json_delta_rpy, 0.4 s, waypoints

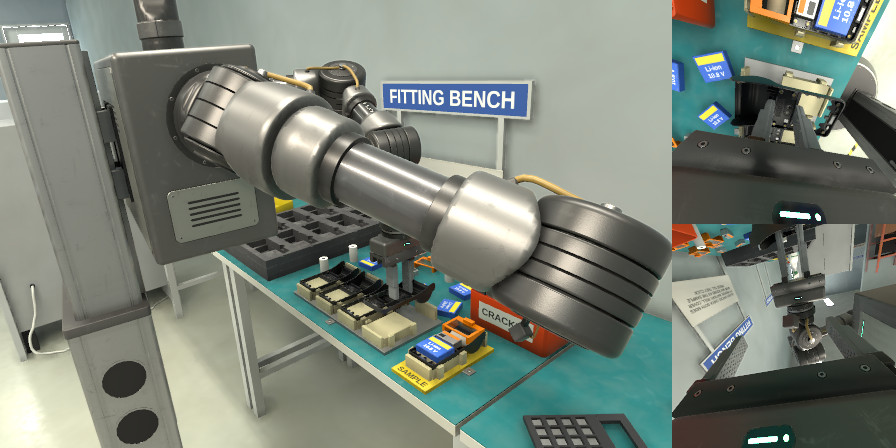R 440 -246 215, 0 100 0, -100 0 0, 110. L 402 -98 94, 0 -2 -100, -99 -11 1, 26. Base. Camera -95 -799 553, 43 84 -34, 87 -48 -8

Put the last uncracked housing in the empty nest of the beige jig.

{"right": {"position": {"x": -0.3, "y": 0.2, "z": -0.7}}, "left": {"position": {"x": -1.0, "y": -0.1, "z": -38.5}, "rotation": {"roll": 0.6, "pitch": -0.1, "yaw": 0.0}, "grip": 0.15}}
